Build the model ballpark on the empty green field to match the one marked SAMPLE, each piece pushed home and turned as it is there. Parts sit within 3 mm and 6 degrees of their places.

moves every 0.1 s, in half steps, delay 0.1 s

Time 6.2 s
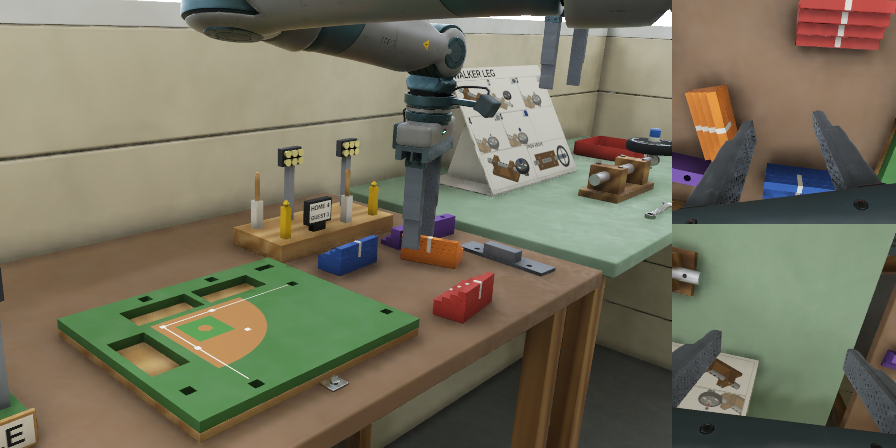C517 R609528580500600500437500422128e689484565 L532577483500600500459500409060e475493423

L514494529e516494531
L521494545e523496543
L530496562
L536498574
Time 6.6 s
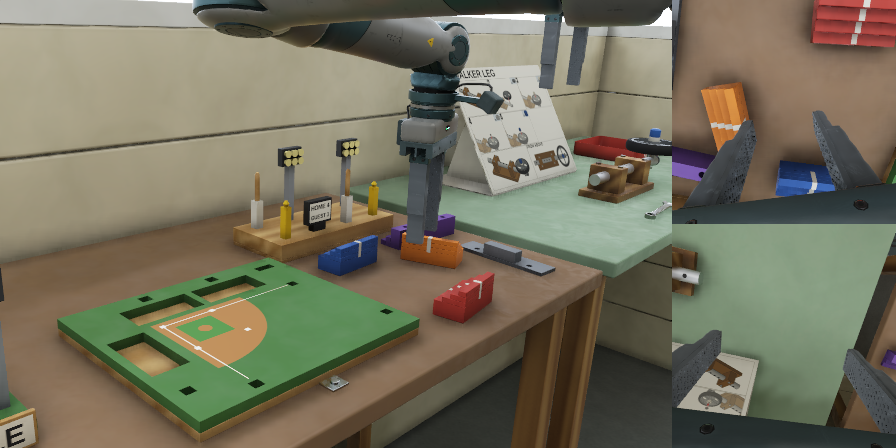C517 R609528580500600500437500422128e689484565 L535577490500600500459500409060e479492429

L534496574
L530498566
L521502545
L514506527
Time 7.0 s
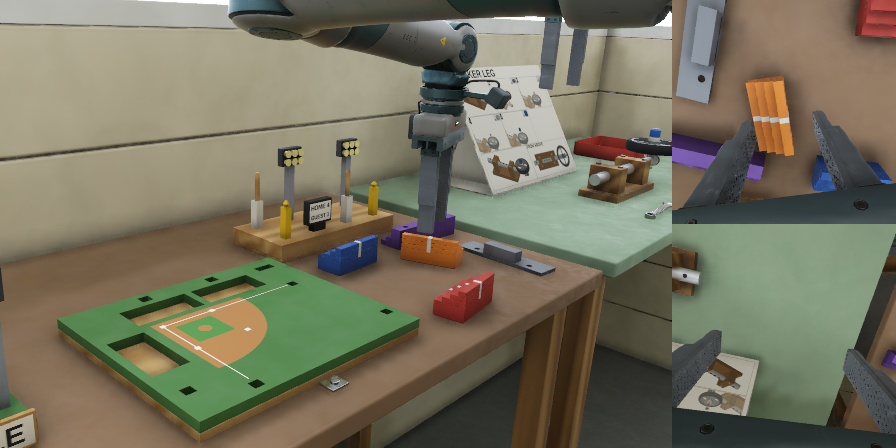C517 R609528581500600500437500422128e689484565 L541577502500600500459500409060e486493439

hold
hold
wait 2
L500504498
L498510498
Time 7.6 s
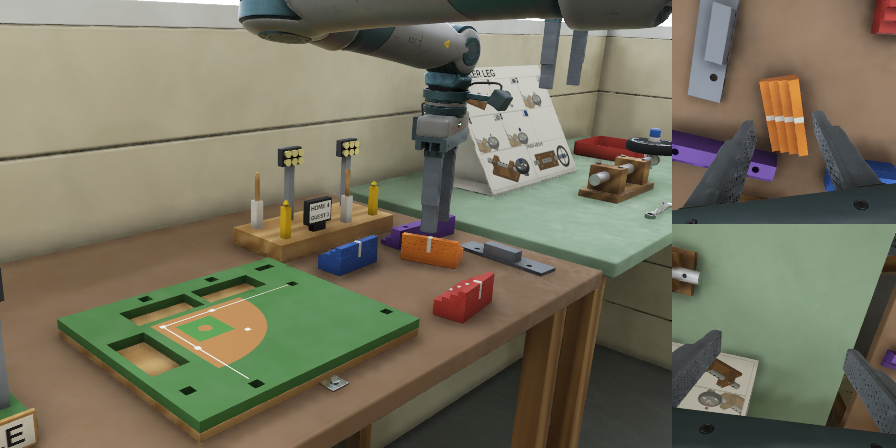C517 R609528580500600500437500422128e689484565 L541578503500600500459500409060e487494440

L498524498
L500534498
L500542498
L500544498
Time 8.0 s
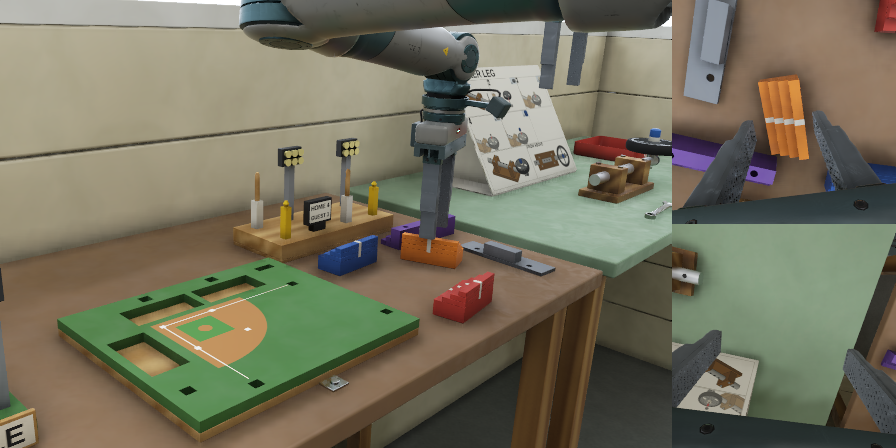C517 R609528580500600500437500422128e689484565 L541582503500600500459500409060e487497440

L500536498
L500526498
L500512498
hold
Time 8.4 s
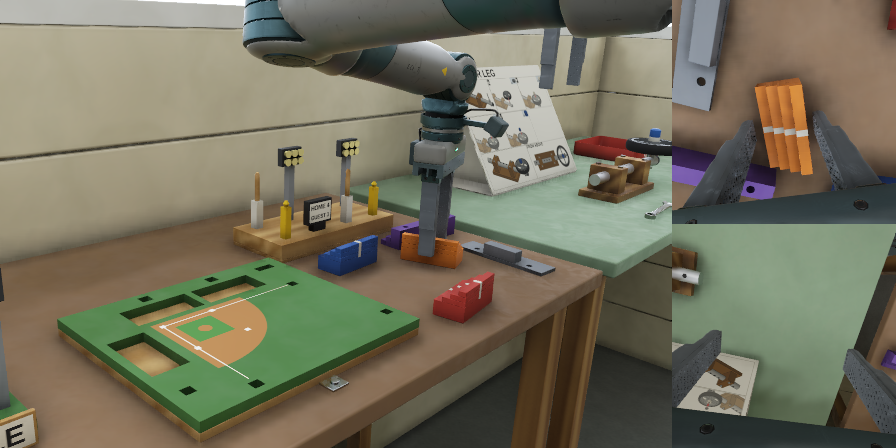C517 R609528580500600500437500422128e689484565 L541588504500600500459500409060e488500440

hold
L500498496500500500460
L500498496500500500460
L500498496500500500460
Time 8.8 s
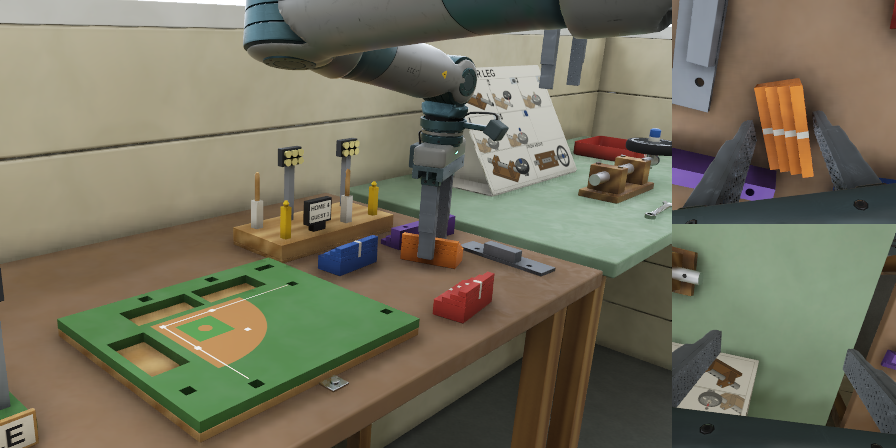C517 R609528580500600500437500422128e689484565 L541588503500600500459500409044e488500440

L500498498500500500490
L500498498500500500490
L500498498500500500490
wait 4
L502486496
L500470494
L491446485
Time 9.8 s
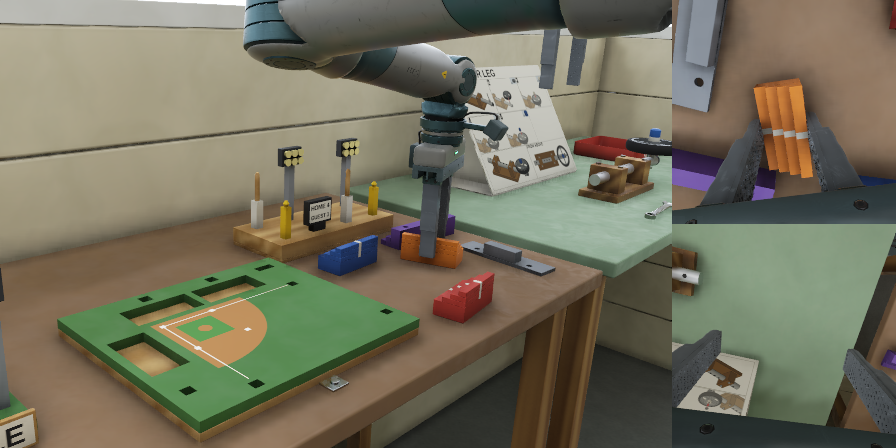C517 R609528581500600500437500422128e689484565 L541588503500600500459500409043e488499440

L476428470500502500500
L451426445500506500500
L431434422500508500500
L414456405500510500500
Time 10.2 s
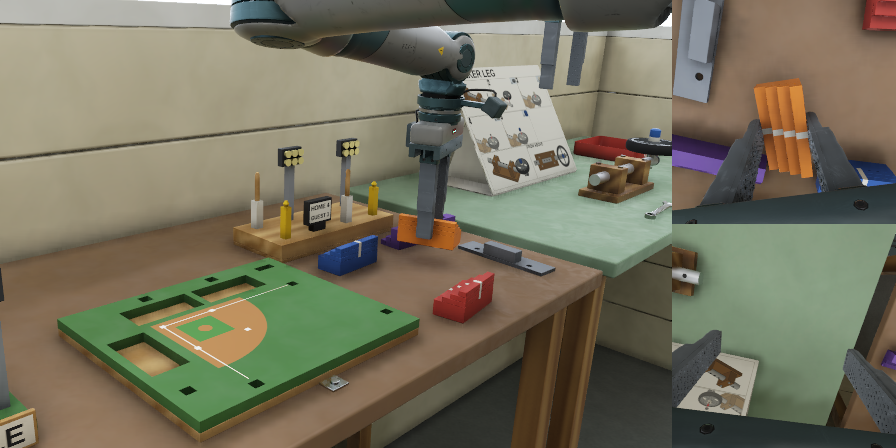C517 R609528581500600500437500422128e689484565 L536577498500600501457500410043e481492432

L406474394498510500500
L402490390498512500500e439482374
L400496390498512500500e446484368
L400498392498512500500e454486367
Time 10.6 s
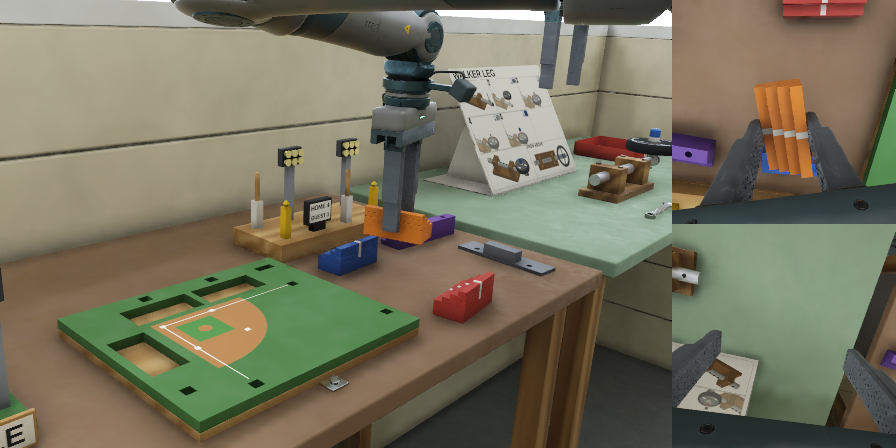C517 R609528580500600500437500422128e689484565 L521573481500600501452501412043e470488411

L402498390498510500500e460488361
L402498390500510500500e470488362
L402498390500510500500
L400498392500512500500
